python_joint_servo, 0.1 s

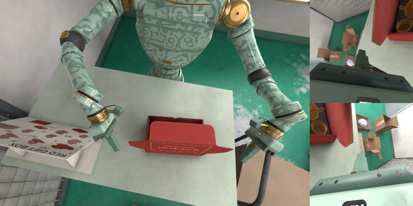R joints 84 32 -73 77 91 -54 -52, 691 -96 194, 55 53 -64, 71 10 70, 0. L joints 42 42 -6 95 87 -90 -54, 621 364 196, 69 -33 -65, -71 -12 -69, 0. Torso joints 308. Base. Camera 754 41 771, -43 -7 -90, -22 97 4
right.servo_j([1.458, 0.551, -1.267, 1.347, 1.582, -0.941, -0.912])
right.gripper.move(0.000)
left.servo_j([0.737, 0.738, -0.096, 1.651, 1.514, -1.565, -0.936])
left.gripper.move(0.000)
torso.move(0.308)
base.move(0.000, 0.000, 0.000)

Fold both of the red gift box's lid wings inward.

right.servo_j([1.456, 0.550, -1.267, 1.345, 1.581, -0.940, -0.914])
left.servo_j([0.720, 0.720, -0.075, 1.649, 1.499, -1.562, -0.962])
